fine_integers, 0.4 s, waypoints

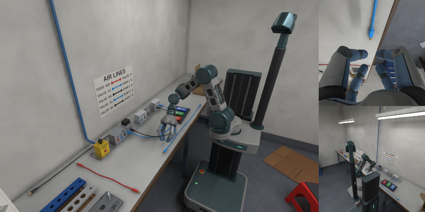R 362 -329 107, 57 8 -82, 47 78 40, 34, tips 0 -26 158, 27 0 158, 0 27 157, -27 0 157. Base. Camera 1150 93 822, -76 -45 -47, -51 86 -1
36231,-32870,10664,8116,24434,3628,3387,0,-2630,15764,2655,0,15753,0,2657,15747,-2675,0,15717,0,0,0

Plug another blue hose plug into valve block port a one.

36146,-32957,2632,8366,24407,3514,3394,0,-2625,15767,2695,0,15788,0,2681,15760,-2735,0,15728,-6,0,5
